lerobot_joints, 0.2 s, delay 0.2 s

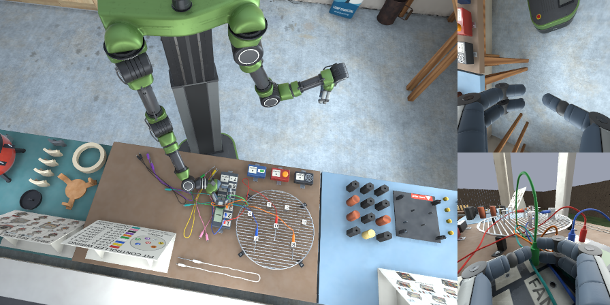R joints -17 4 51 103 -66 -39, 512 67 906, 77 64 -4, 64 -77 7, 5, tips 0 -10 127, 12 11 130, -12 12 130. L joints 86 15 100 -26 -111 -117, 98 663 1045, 24 -18 -96, -91 30 -28, 23, tips 0 21 129, 12 -20 131, -12 -19 131. Torso joints 778. Base. Camera 900 -12 2389, -40 8 -91, 20 98 0
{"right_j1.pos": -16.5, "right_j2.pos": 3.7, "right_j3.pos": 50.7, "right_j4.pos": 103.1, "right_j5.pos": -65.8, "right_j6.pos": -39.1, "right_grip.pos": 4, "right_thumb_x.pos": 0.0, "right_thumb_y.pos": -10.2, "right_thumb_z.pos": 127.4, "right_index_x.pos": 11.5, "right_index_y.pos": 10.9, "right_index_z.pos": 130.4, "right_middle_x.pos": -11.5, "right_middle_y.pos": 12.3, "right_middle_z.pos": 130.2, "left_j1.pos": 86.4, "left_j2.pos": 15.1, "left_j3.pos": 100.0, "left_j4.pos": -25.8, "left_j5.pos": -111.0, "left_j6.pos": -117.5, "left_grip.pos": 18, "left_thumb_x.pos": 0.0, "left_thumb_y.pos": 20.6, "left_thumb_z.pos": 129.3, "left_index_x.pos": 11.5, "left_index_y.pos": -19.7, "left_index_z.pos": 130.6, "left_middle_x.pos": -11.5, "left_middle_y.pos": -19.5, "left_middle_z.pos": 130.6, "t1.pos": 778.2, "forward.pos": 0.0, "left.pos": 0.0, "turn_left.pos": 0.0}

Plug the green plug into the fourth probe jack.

{"right_j1.pos": -16.5, "right_j2.pos": 3.5, "right_j3.pos": 51.1, "right_j4.pos": 103.2, "right_j5.pos": -66.0, "right_j6.pos": -38.9, "right_grip.pos": 20, "right_thumb_x.pos": 0.0, "right_thumb_y.pos": -22.1, "right_thumb_z.pos": 129.7, "right_index_x.pos": 11.5, "right_index_y.pos": 21.2, "right_index_z.pos": 130.9, "right_middle_x.pos": -11.5, "right_middle_y.pos": 21.0, "right_middle_z.pos": 130.8, "left_j1.pos": 86.4, "left_j2.pos": 15.2, "left_j3.pos": 100.1, "left_j4.pos": -25.9, "left_j5.pos": -111.1, "left_j6.pos": -117.6, "left_grip.pos": 18, "left_thumb_x.pos": 0.0, "left_thumb_y.pos": 21.4, "left_thumb_z.pos": 130.0, "left_index_x.pos": 11.5, "left_index_y.pos": -20.4, "left_index_z.pos": 130.6, "left_middle_x.pos": -11.5, "left_middle_y.pos": -20.1, "left_middle_z.pos": 130.8, "t1.pos": 778.0, "forward.pos": 0.0, "left.pos": 0.0, "turn_left.pos": 0.0}
